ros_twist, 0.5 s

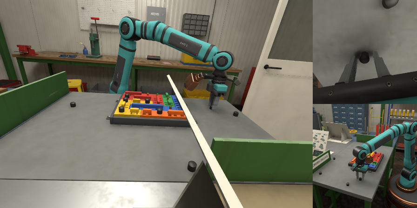R 626 394 20, 0 0 -100, 93 -37 0, 37. Camera 1130 -166 303, -83 40 -39, 40 91 7

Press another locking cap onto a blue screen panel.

twist: {linear: {x: 0.000, y: -0.002, z: -0.003}, angular: {x: 0.00, y: 0.00, z: 0.00}}
gripper: {position: 0.000}
